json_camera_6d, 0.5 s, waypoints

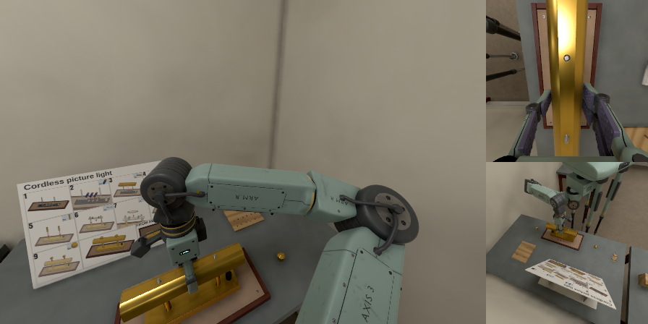R -124 257 378, 0 91 42, -44 -37 82, 51. Base. Camera 518, 0 -91 -41
{"arm": {"position": [-0.124, 0.257, 0.378], "rotation": [-0.897, 0.186, -0.402, -0.443, -0.373, 0.815], "gripper": 0.051}, "base": [0.000, 0.000, 0.000]}

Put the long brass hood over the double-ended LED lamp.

{"arm": {"position": [-0.124, 0.257, 0.378], "rotation": [-0.897, 0.186, -0.402, -0.443, -0.373, 0.815], "gripper": 0.066}, "base": [0.000, 0.000, 0.000]}
